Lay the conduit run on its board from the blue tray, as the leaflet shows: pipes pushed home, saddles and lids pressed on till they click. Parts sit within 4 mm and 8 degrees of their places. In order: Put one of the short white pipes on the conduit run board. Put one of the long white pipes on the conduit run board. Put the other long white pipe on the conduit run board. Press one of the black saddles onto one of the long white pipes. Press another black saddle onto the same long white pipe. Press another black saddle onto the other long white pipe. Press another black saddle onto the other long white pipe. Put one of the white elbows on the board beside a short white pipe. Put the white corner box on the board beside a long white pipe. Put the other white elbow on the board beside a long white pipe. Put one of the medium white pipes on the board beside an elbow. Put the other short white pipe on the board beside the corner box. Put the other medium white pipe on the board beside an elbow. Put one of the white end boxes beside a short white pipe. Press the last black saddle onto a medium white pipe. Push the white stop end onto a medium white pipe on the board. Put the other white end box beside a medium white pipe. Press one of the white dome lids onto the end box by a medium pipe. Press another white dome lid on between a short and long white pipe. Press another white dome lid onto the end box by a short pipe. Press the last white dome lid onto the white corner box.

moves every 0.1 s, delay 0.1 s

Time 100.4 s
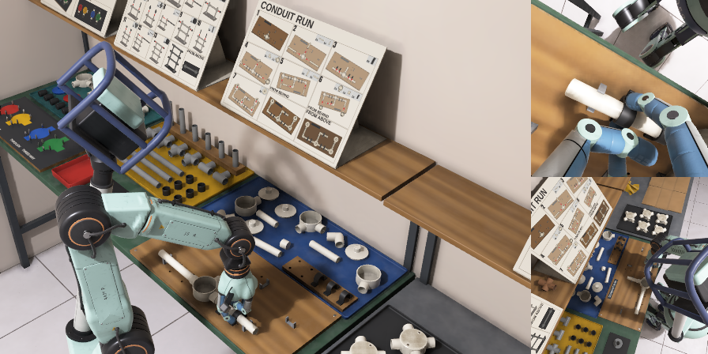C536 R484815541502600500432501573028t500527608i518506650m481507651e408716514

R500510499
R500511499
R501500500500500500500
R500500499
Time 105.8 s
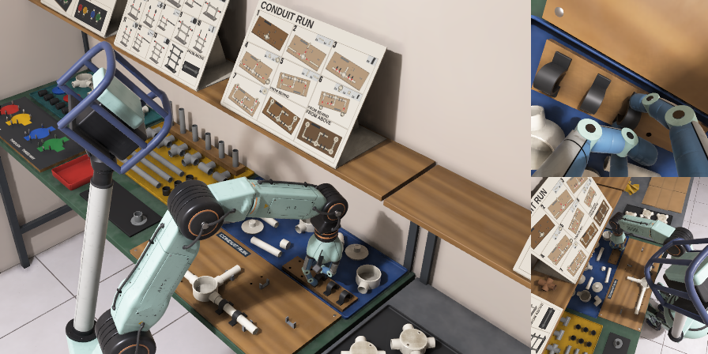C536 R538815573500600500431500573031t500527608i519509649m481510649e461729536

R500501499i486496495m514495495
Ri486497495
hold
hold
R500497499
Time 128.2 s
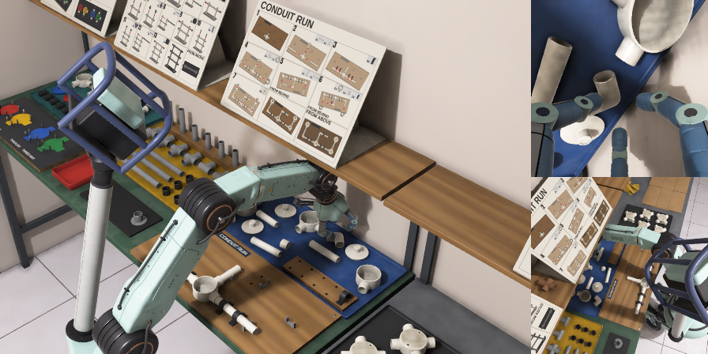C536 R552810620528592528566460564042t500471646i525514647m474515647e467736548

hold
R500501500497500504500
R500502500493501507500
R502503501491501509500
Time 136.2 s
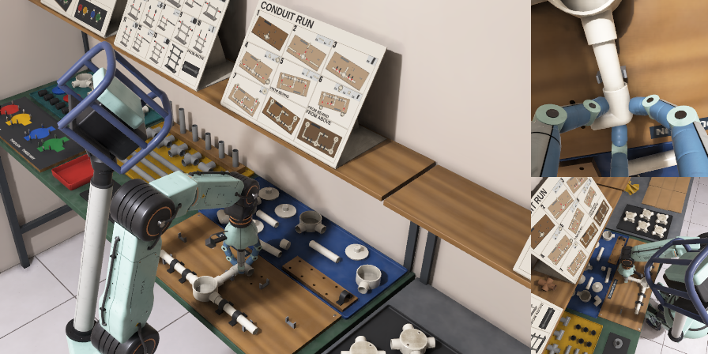C536 R484815587500600501499499600024t500479646i517510646m482510646e436718522

Rt500496500i504502500m497502500
Rt500494500i506503500m496502500
Rt500494500m495502500
Rt500497500m497501500
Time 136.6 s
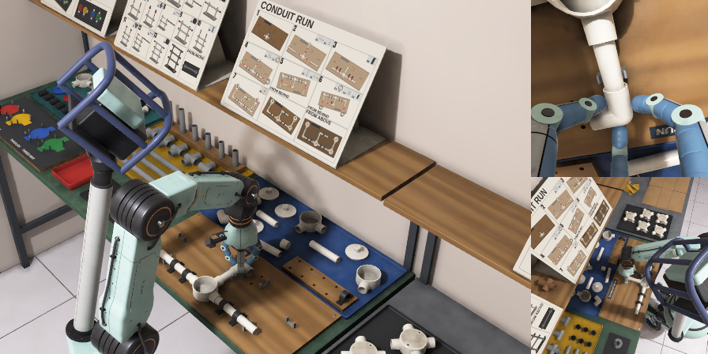C536 R484815587500600501499499600034t500475646i521512646m479513646e436718522

hold
hold
R500491501500499500500t500494501i506504500m494504500
R502483502500497499500t500484501i515508500m485509500
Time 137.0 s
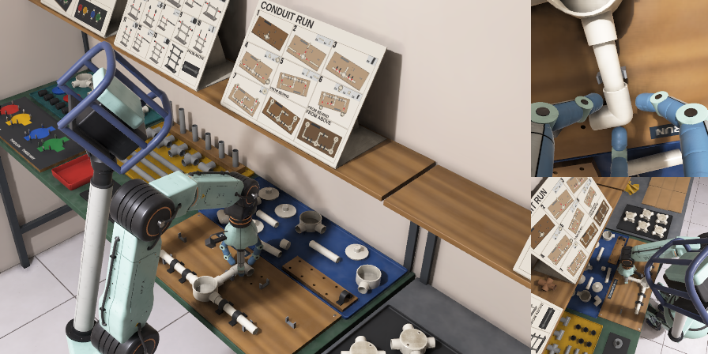C536 R484815587500600501498499600040t500471646i524514647m476514646e436718522

R507482507501491498500i514508500
R514486514503484497500t500490500
R521491521503476495500
R525495525503471493500
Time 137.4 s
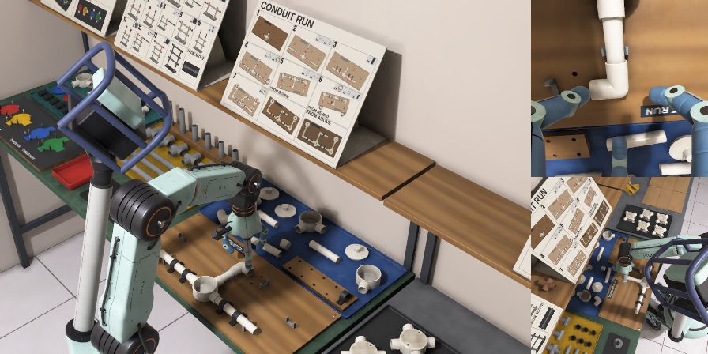C536 R488808592504600504480497598072t500456647i538522647m462522646e436718522

R527498527503468492500
R528500528503467491500
R528500528503468490500
R528500528502468489500
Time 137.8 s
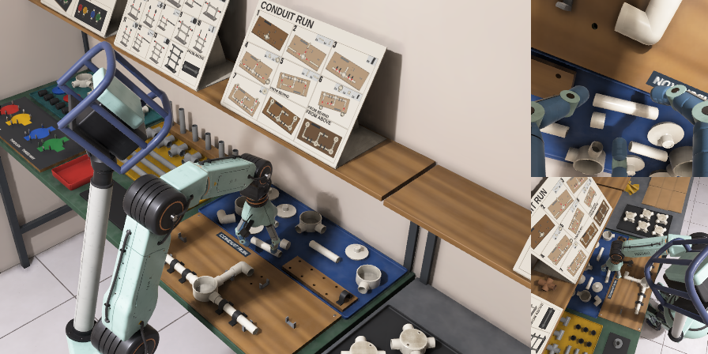C536 R500807604512599511437499577074t500455647i539522647m461523646e442720529

R528500528501468488500
R528500528501468487500
R528500528500468486500
R527500527500469485500
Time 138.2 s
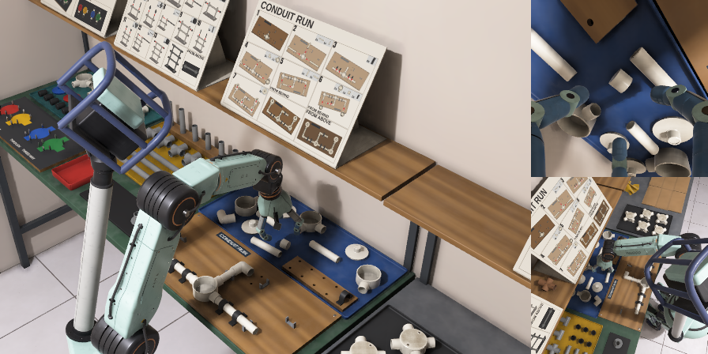C536 R511807615520596519411510544074t500455647i539523647m461523646e447723536

R527501527499470485500
R528501527498470485500
R527501527496471485500
R525501525495474486500
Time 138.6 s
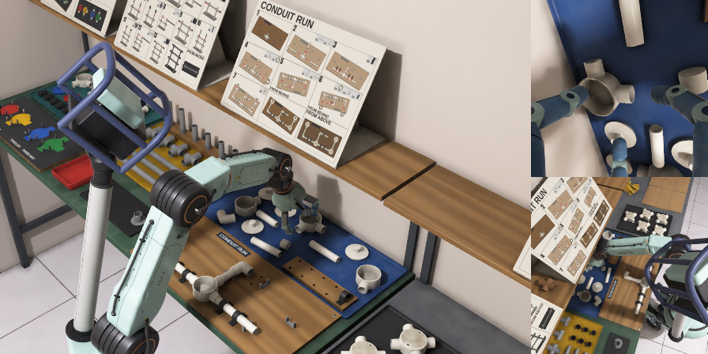C536 R525807629530591529406533494074t500455647i539523647m461523646e453727543

R519501520496480490500
R513501513497487493500
R507500506499493496500
hold
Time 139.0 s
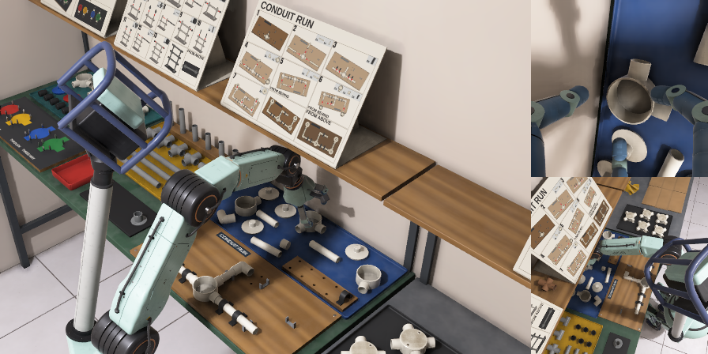C536 R532807636534588532416544467074t500455647i539523647m461523646e457731550

R500500500
hold
R500501500499500501500
R501505500497500504500
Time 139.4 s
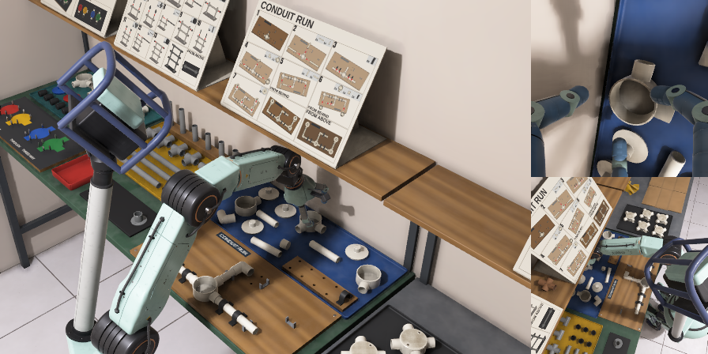C536 R533807637535588533417545467074t500455647i539523647m461523646e458732550

R502510501494501507500
R503513502492501509500
R503514502491501510500
R502513501490501511500
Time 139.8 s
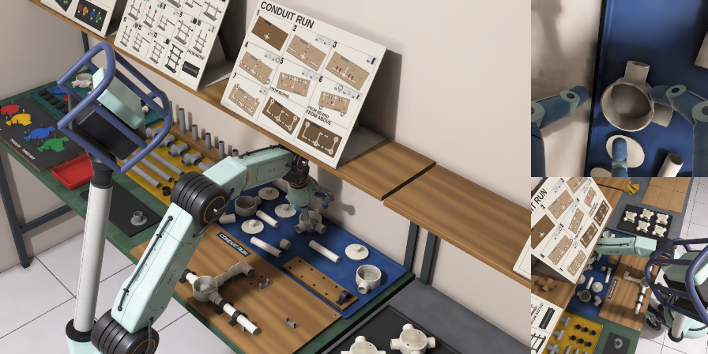C536 R533812637525594523412532464074t500455647i539523647m461523646e462736555

R501511501490500511500
R500510501491500509500
R500508501493500507500
R500504501496500505500
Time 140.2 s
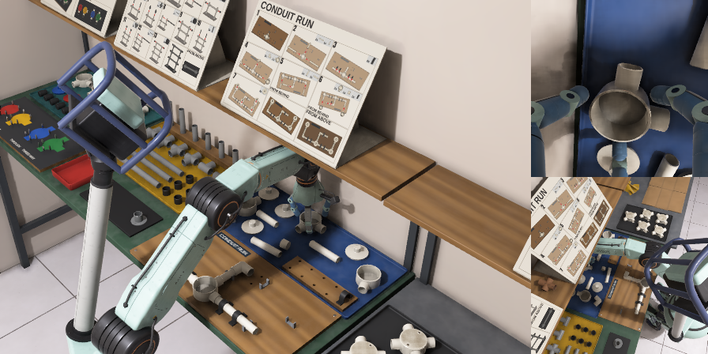C536 R533817636511599510409514461074t500455647i539523647m461523646e469747564

hold
R500500500
hold
hold
hold
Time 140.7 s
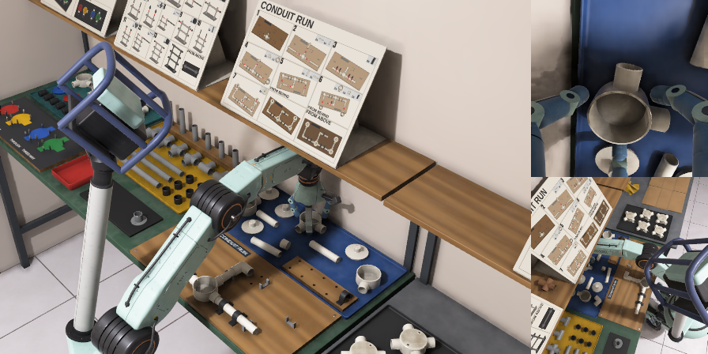C536 R533818637508599507408510461074t500455647i539523647m461523646e471750567

R500499499
hold
R500499500
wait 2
Rt500506500i495497500m505497500
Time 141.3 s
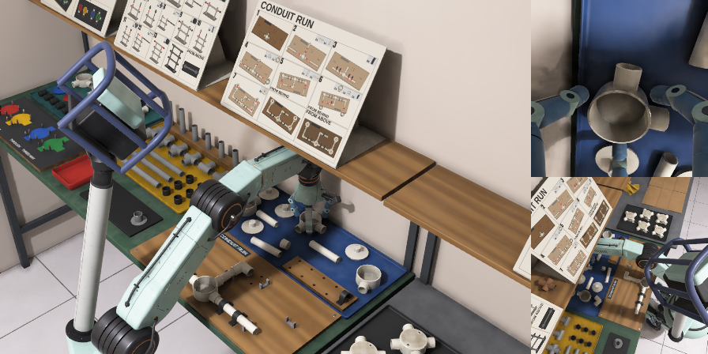C536 R533817636508599507408510461074t500455647i539523647m461523646e471750566

Rt500512500i490494500m510494500
Rt500512500i490494500m510494500
Rt500504499i496498499m504498499
Rt500515495i481489493m519489494
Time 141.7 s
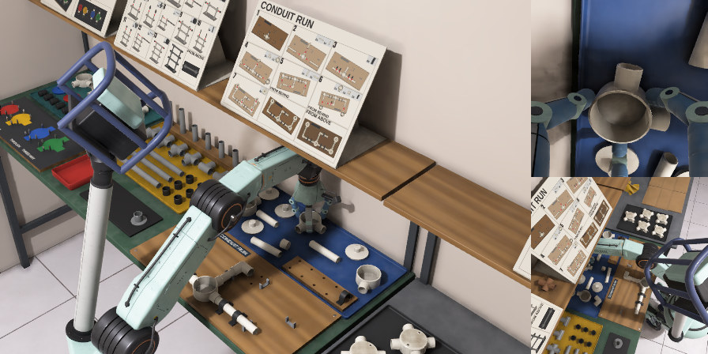C536 R533817636508599507408510461061t500463648i534520647m466520647e471750566

Rt500527489i467481483m533481484
Rt500533485i460477477m540477477
hold
hold
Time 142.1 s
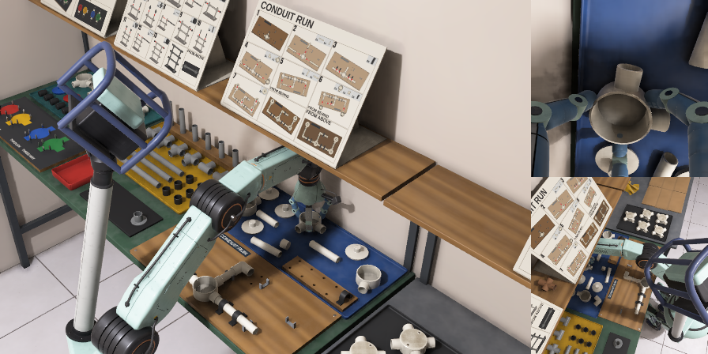C536 R533817636508599507408510461057t500465646i532519646m468519646e471750566

R500496499504500495500
R499492499509500490500t500530487
R498488497512500487500
R498486495514502486500
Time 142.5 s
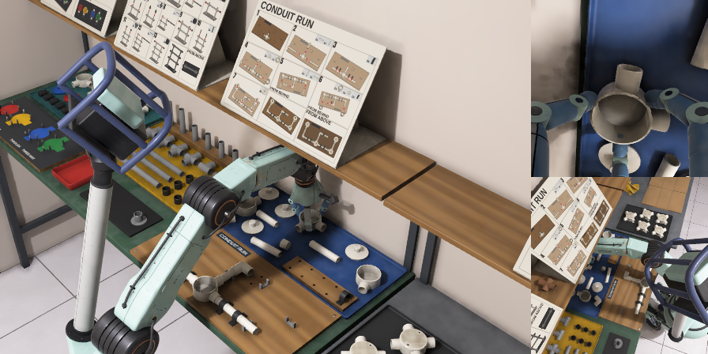C536 R533815636517597516410522462056t500466645i532519646m468519646e467744562

R495486487513509491500
R493487477511516498500
R491489467509523504500
R490490459509529509500
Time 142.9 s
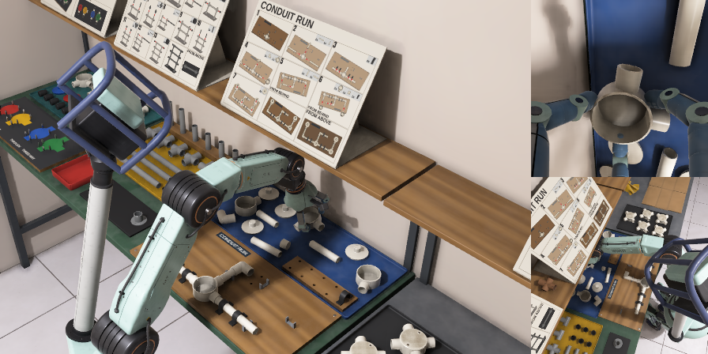C536 R531809630530591529408536484056t500466645i532519646m468519646e458731549

R489492455508531511500
R489494455507532512500
R489497457504532514500
R490499457501532516500
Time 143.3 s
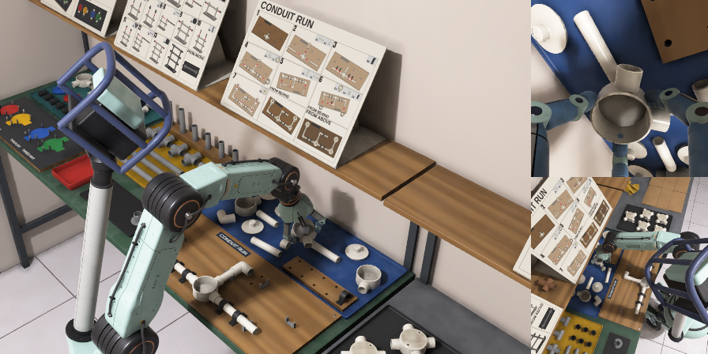C536 R527806610528592526407520532056t500466645i532519646m468519646e450724536

R491501459499531516500
R491501460497531516500
R491500459494532516500
R491500460493532515500
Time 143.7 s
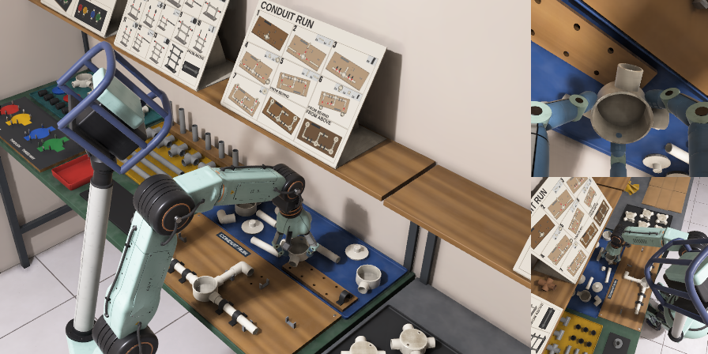C536 R522806592516598515430501572056t500466645i532520646m467517646e446721531

R491501459493532513500i461476477m540481478
R490501458493533511500
R490501456494534508500
R490501456495534505500
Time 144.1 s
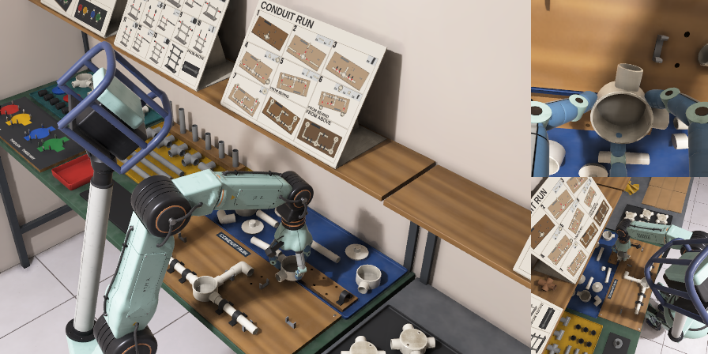C536 R518807573502600502473499596056t500466645i532519646m468517646e445721529

R489500455496535503500
R489501455497536502500m540482478
R489501455497535501500
R489501455496535501500
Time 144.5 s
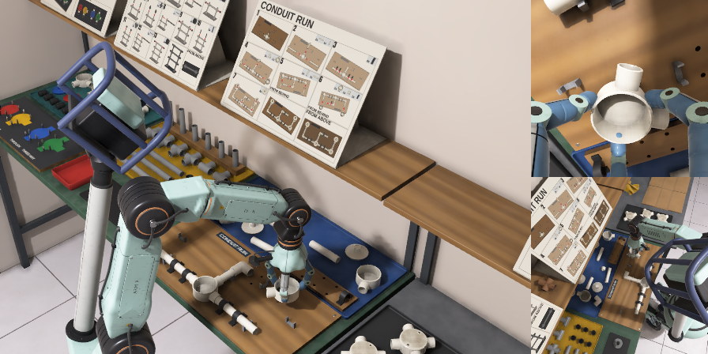C536 R513807553498600498526502597056t500466645i532519646m468517646e438718525

R489500455496535501500
R490500456496534501500
R490501457496534500500i461477478m541483478
R490502459495532500500
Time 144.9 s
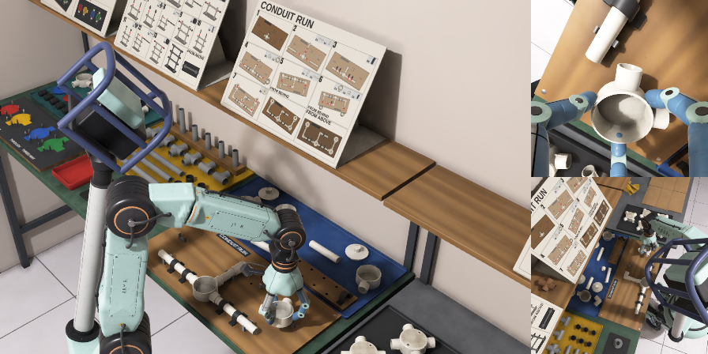C536 R508807533495600496571506570056t500466645i532519646m468517646e430717524

R491505466496526500500
R494508475497519500500
R497514485498511500500
R500517494
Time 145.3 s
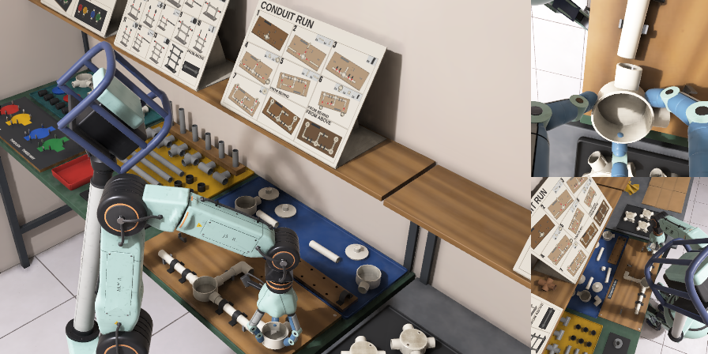C536 R505810520494600494591508540056t500466645i533519646m469518646e427717525

R500511499499501500500
hold
hold
hold
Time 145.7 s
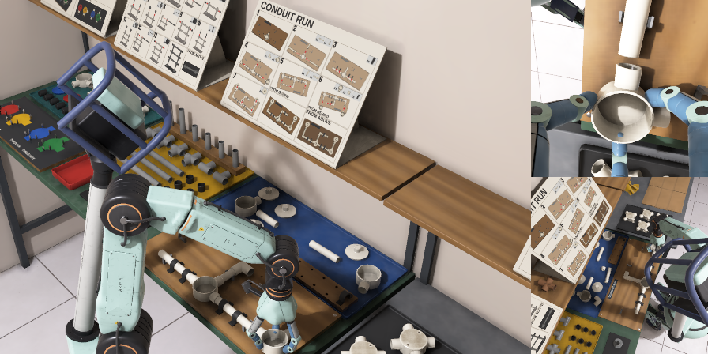C536 R505814519494600493592508538056t500466645i534519646m469518646e429717525

R500501500500500500500
R498500499501501500500
R497500499502502499500
R497500499502503498500
R497500499502503499500t500529488i459478477m540483478
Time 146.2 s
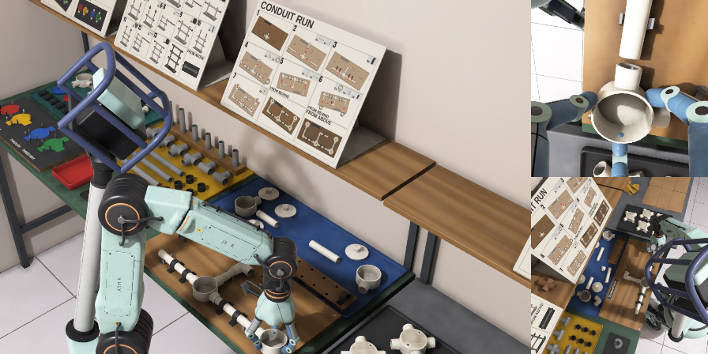C536 R504814519494600495593507537056t500466645i534519646m469518646e427717525

R496501501
R496502502
R496502503
R496501504
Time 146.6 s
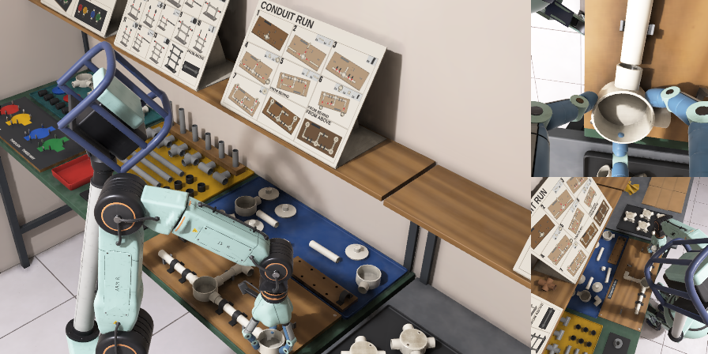C536 R503815519495600497594505534056t500467645i534519646m469519646e426717526

R496501505500500500500
R500500500
hold
hold
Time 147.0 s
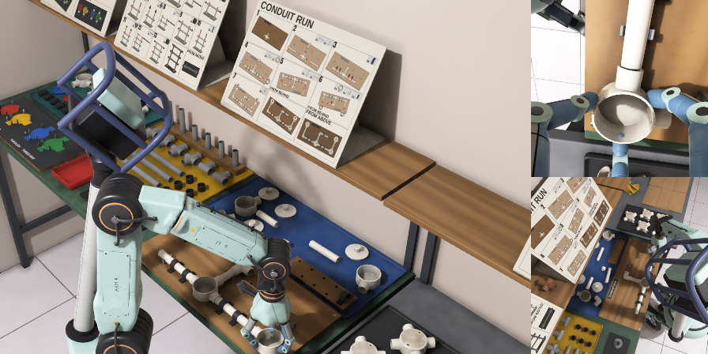C536 R502814520496600497594505534056t500467645i533520646m470519646e425716525

hold
R500501501t500527489
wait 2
R501500499
R504498496500501500500
R504497496
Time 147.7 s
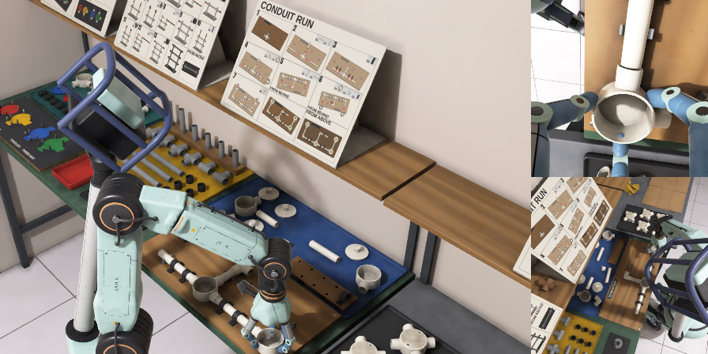C536 R502814520496600497594505534056t500467645i534520646m470519646e425716525

R502499498
hold
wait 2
R499500500
R498501501501500499500
